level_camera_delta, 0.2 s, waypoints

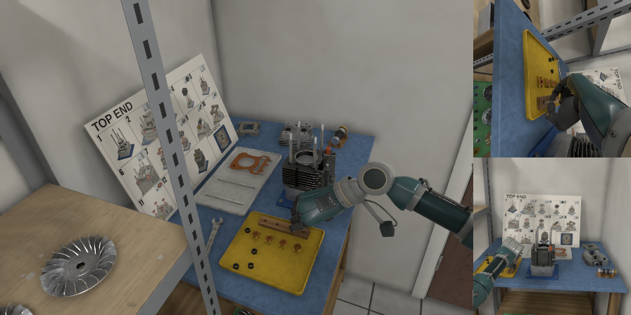R 94 615 576, -33 84 43, -90 -14 -41, 0, tips 18 36 106, 20 53 108, 6 44 66, -10 42 59, -22 41 54. Base. Camera 1443, -6 57 82, 99 10 0

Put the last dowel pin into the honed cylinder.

R500480501500495500501t501503499i500498499m500500500r500500500l501499501 B500500500
